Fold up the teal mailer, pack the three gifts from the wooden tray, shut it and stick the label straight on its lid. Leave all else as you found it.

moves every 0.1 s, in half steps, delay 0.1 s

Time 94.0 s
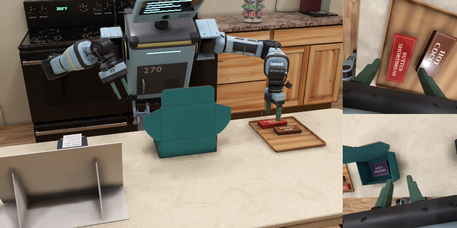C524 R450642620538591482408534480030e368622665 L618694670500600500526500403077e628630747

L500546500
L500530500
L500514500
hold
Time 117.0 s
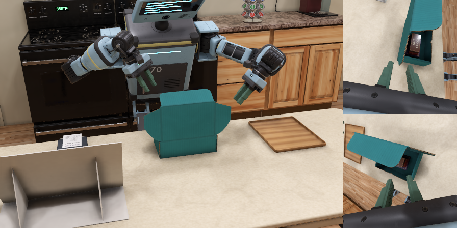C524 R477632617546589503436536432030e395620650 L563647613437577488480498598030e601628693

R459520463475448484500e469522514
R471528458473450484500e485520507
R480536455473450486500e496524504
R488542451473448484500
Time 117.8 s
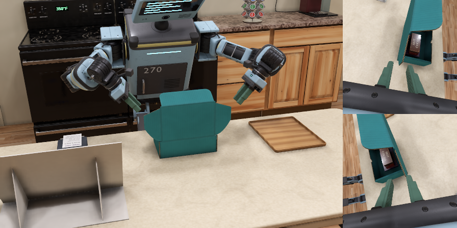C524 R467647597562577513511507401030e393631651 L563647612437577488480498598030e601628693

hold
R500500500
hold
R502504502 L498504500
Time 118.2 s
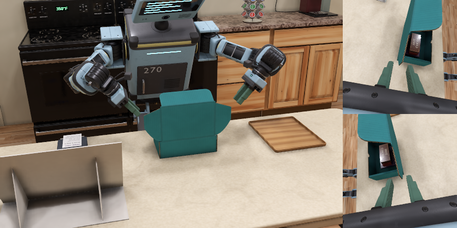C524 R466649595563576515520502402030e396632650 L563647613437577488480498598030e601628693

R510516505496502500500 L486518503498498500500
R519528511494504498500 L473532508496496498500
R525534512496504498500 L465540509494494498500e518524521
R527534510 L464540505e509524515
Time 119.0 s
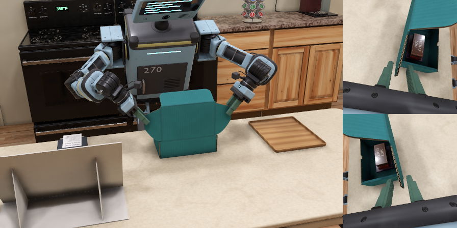C524 R475660598563577510518498402030e396639652 L552660613438577484476502597030e602636696

hold
hold
R500500500500500500494 L502500500500500500494
hold
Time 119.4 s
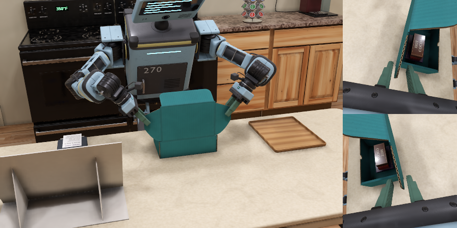C524 R475660598563577510518498402030e396639652 L552661613438577484476502597030e602636696

R500500500500500500494 L500500500500500500494
L500500500500500500494
R500500500500500500494
L500500500500500500494
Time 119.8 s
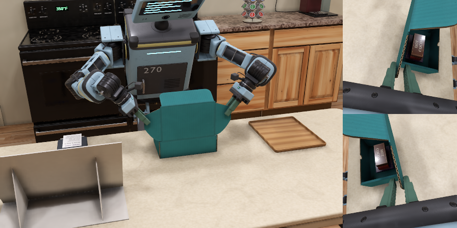C524 R475661598563577510518498402018e396639652 L552661613438577484476502597018e602636696

R500500500500500500496
L500500500500500500496
R500500500500500500497
L500500500500500500497
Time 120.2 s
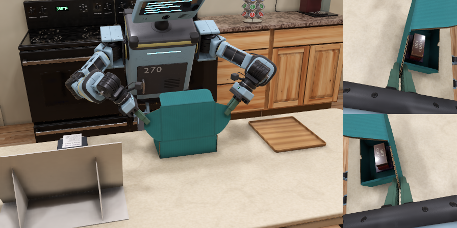C524 R475661598563577510518498402002e396639652 L552661613438577484476502597006e602636696

hold
hold
L500500502500498500500
R498500504500508500504 L498500504500492500500
R499500508500520500500 L497500508500480500500
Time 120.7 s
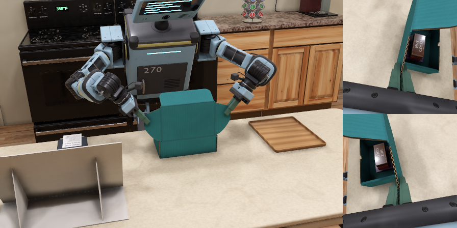C524 R475661598563577510518498402002e396639652 L552661613438577483476502597002e602636696

R499500516500538498500 L493500515500462502500
R500500522502556498500e440508529 L490502521500446502500
R504500526502564498500 L486502523500438502500
R506500528502566498500 L482502521500434502500
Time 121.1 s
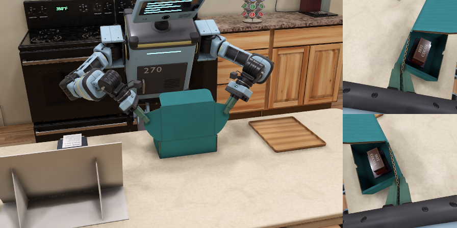C524 R475661601564576492490498401002e387641657 L551661616445576467451502587002e609639704

R510500525502568498500 L479502520500432502500
R514500523502568500500 L477502516500434502500
R518502523502568500500 L477502512502434502500
R519500519502566498500 L475502510500434502500
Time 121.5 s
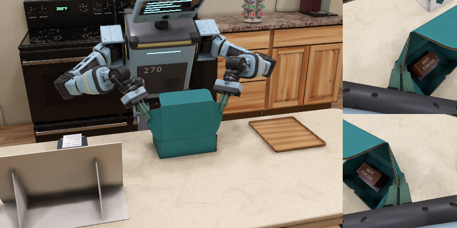C524 R477661606553576461443498418002e381642660 L547661620467575443415502552003e612639710

R521500514502566498500 L474502506500434502500e462506453
R523500512502566498500 L474500502500434502500
R523500508502562498500 L478500498500440502500
R521500506500554498500 L480500498500448502500
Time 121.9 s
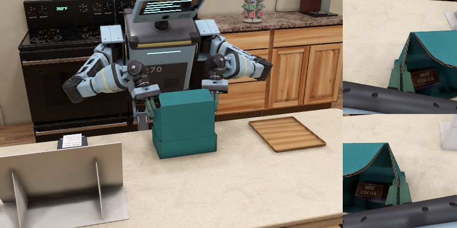C524 R481661610532575443413499450003e394645655 L542661622493575434401501511003e605641701

R513502507498536498500 L486502499496464500500
R505504510492522497500e524504496 L492504505490478499500
R499512518480512496500e496512504 L495512516478490496500
R496518524467504495500 L496518526465496493500
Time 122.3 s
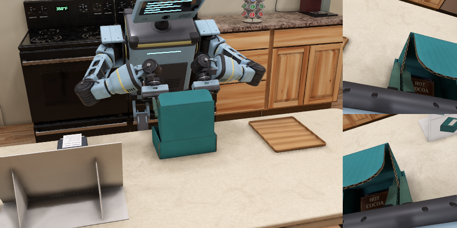C524 R485661612512573432401501484002e405647652 L538661622516573433403500477003e595644693

R492524529459500493500 L496524530459498491500e516532531
R492528529457502493500 L494528529457498491500e514534531
R492532527455502491500 L496532526455498491500
R494534523455502491500 L496534524455500491500
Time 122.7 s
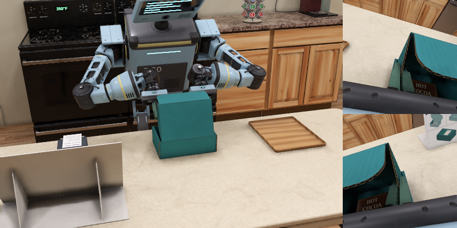C524 R484666618515550414401502484002e400654656 L537666628521550416403498475003e598650699

R493534519455502491500e488538525 L498536520457500491500
R495534516457502493500e494534523 L497538518457498493500e494540527
R497532512461502493500e500532522 L499536514461498493500
R497526510467502495500e503526518 L499530510469500494500
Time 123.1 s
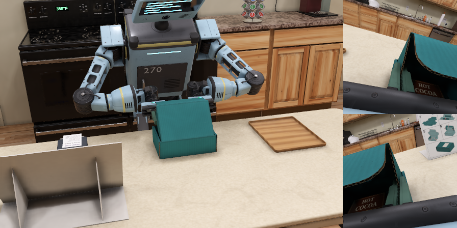C524 R483673622517517403402504483002e397662662 L536673633523517404403497476003e598660706

R498514504482502497500 L500518506484500497500
hold
L502504500500498502500
hold
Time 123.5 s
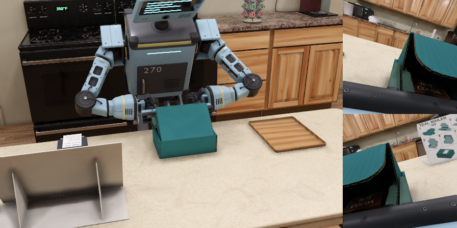C524 R482677624517502402402504483002e397666665 L535677634523502403403497477003e597664708

L500504500500500500511
hold
hold
R500500500
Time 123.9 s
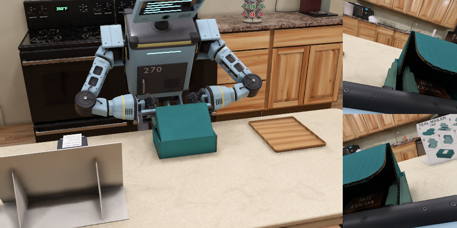C524 R482677624517502401402504483002e397666665 L535677634523501403403496477014e597664708

L500500506
L495498541500496502500
L496498575504494502500e504518520
L531498568517494511500e533496534
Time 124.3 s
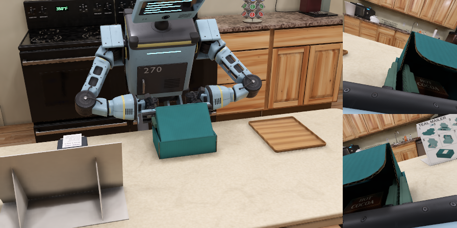C524 R482677624517502401402504483002e397666665 L535677640525502403403496475014e597665709

L567496539532494520500e562466545
L560484497538498529500e558448530
L533472465539504537500
L514466447539506539500e524462498
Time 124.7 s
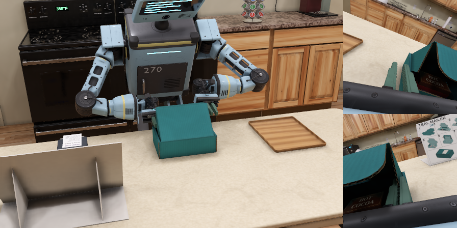C524 R482677624517502401401504483002e397666665 L546675645524529407405486471014e606660716

L508464443541504539500e508486493
L507464441541504541500e501480482
L507462439539506541500
L501464442539506541500
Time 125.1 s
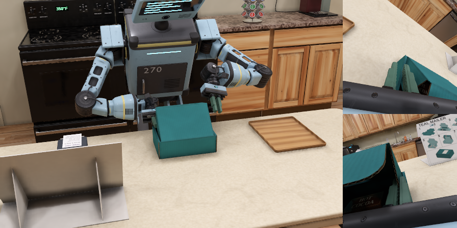C524 R482677624517502401401504483002e397666665 L548667632507560420412467467014e609653714

L494472446539508541500
L477484458533520540500
L461498469525534538500
L452508476521540536500
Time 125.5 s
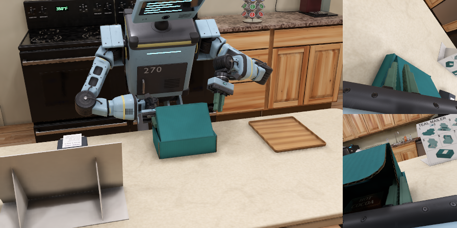C524 R482677624517502401402504483002e397666665 L546661622483576438420453464014e607647707

L446512478521542536500
L444512478521540536500
L444514478519538535500
L443518484517536533500
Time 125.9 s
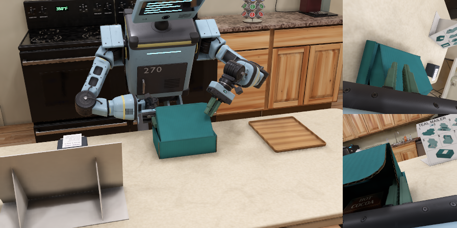C524 R482677624517502401401504483002e397666665 L533664616442573464428433480014e601649701

L443522492516532529500
L458522501509520517500
L475520508
L489512509
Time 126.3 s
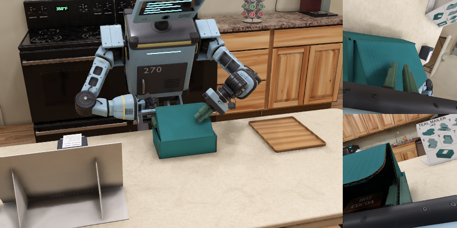C524 R482677624517502401402504483002e397666665 L523668615425564483437423486014e591653694

hold
hold
L498502502502500500500
R500500500500500500511
hold
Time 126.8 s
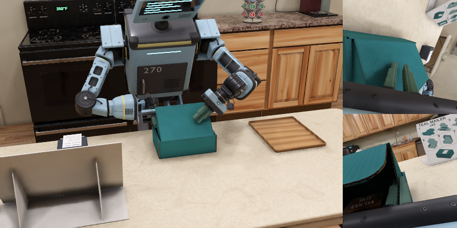C524 R482677624517502401402504483002e397666665 L522669616425564483437423486014e591654695

L500504500
hold
R498500506
R485498537500494500500
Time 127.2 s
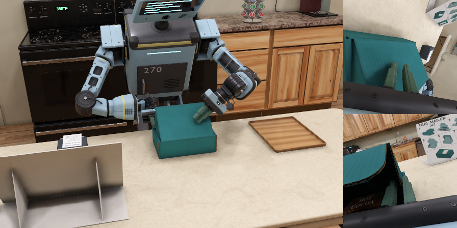C524 R482677624517502401401504483013e397666665 L522669616425564483437423486013e591654695

R469498563500484500500e449494518
R455496536502468502500e403452516 L500504502
R449492492506452506500
R459488467517446515500
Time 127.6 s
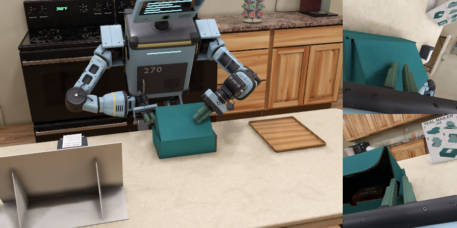C524 R475676632534504406406503466013e386662668 L522669616425564483438423486013e591654695

R475484466526448522500
R488480469528452526500 L500504502
R492478475530454524500e453392514
R497474486535472515500 L500506502
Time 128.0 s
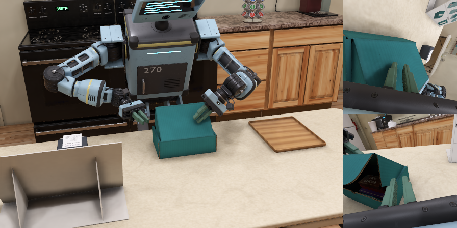C524 R470673625561524424422499437013e363638673 L522669616425564483437423486013e591654695

R502472498543496509500
R507476508547510506500 L500508502
R507476513549516508500
R507476517551516508500e530428474 L498508502
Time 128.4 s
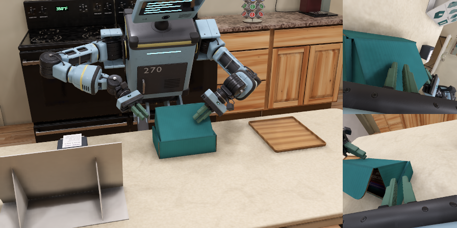C524 R470667625563552442427515434013e361621671 L522669617425564483438423486013e591655695

R510476521553516508500e534418475 L498508502e500502502
R510474521555518510500 L498510502e504502504
R510474523557518510500 L498510504
R512474523561520509500
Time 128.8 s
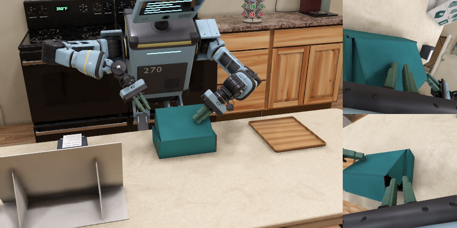C524 R472661629552575460418533454013e368605666 L522670617425564483438423486013e591655695

R530478530551516512500 L500508502
R553488542533510515500e579458462
R574500548520506521500e601456456 L498510502
R584510550510504521500e621458458
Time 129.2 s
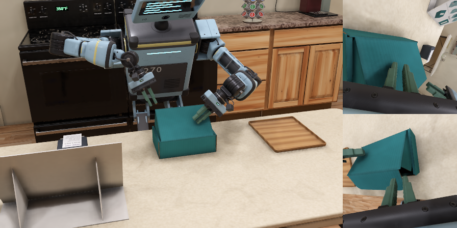C524 R480657637541589481410535474013e380594660 L521670618425564483438423486013e592655696

R590514551506502524500e634466464 L500510502
R588514549504500524500e636472475 L500508502
R583524540504500520500e629484486 L500508502
R576536526503502518500
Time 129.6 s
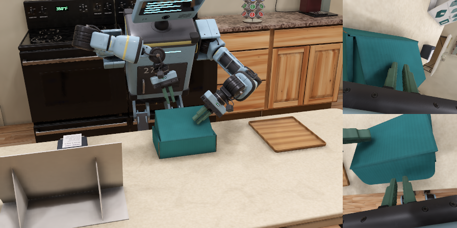C524 R500660647524596485405520476013e408587652 L521671618425564483438423486013e592655696

R553532514503502512500
R522514504
R502502500
hold
